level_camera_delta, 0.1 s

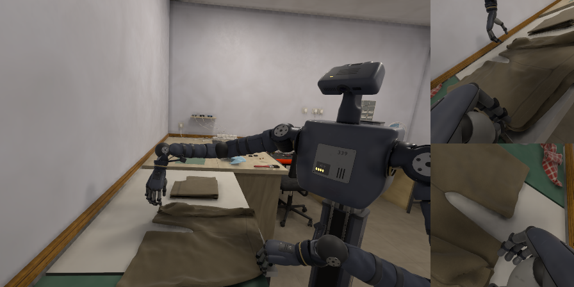R -221 446 853, 4 96 28, -15 29 -95, 44, tips 15 17 124, 21 76 126, 4 76 125, -13 77 122, -27 79 109. L 200 506 564, -21 93 30, 89 31 -33, 0, tips 11 -51 120, 21 -56 126, 4 -59 128, -13 -47 122, -28 -49 109. Base. Camera 532, 1 20 98, 100 -6 0

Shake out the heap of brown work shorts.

R502498513488502502502t500499500i500501500m500500500r500501500l500500500 L500500500500500500500t509478487i499523490m501515492l500500500 B500500500
